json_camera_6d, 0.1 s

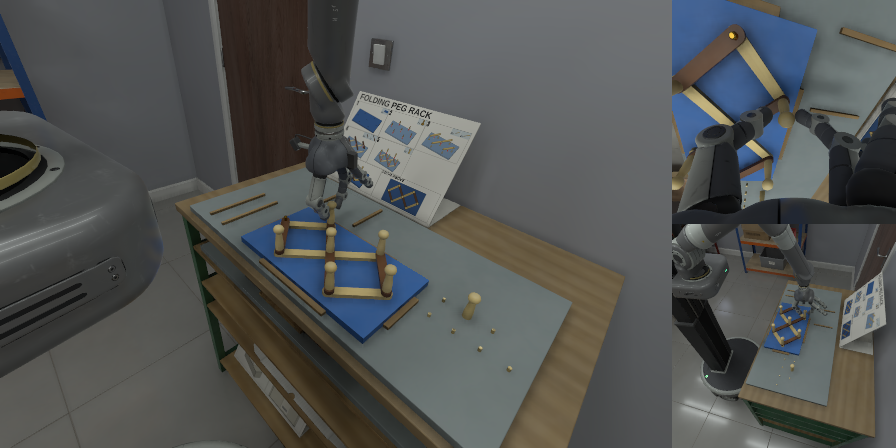R -11 -43 765, 1 79 62, 57 -51 64, 30, tips 0 -28 176, 30 123 158, 0 26 178, -30 123 159. Base. Camera 493, 6 -83 -56
{"arm": {"position": [-0.011, -0.043, 0.765], "rotation": [-0.819, -0.347, 0.457, 0.574, -0.512, 0.639], "gripper": 0.030, "thumb": [0.000, -0.028, 0.176], "index": [0.030, 0.123, 0.158], "middle": [0.000, 0.026, 0.178], "ring": [-0.030, 0.123, 0.159]}, "base": [0.000, 0.000, 0.000]}

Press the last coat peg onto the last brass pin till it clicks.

{"arm": {"position": [-0.006, -0.058, 0.751], "rotation": [-0.819, -0.347, 0.457, 0.574, -0.512, 0.639], "gripper": 0.031, "thumb": [0.000, -0.028, 0.175], "index": [0.030, 0.124, 0.157], "middle": [0.000, 0.025, 0.178], "ring": [-0.030, 0.125, 0.157]}, "base": [0.000, 0.000, -0.001]}
